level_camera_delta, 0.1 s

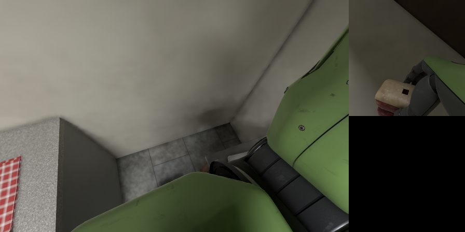R 121 -391 212, -28 45 85, -20 -89 41, 48, tips 15 11 125, 22 74 126, 3 74 126, -13 74 122. Base. Camera 909, 0 87 50, 100 0 0

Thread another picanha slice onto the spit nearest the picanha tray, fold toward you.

R501499497501500500485t499515498i499494499m500498499r500499500 B544500500
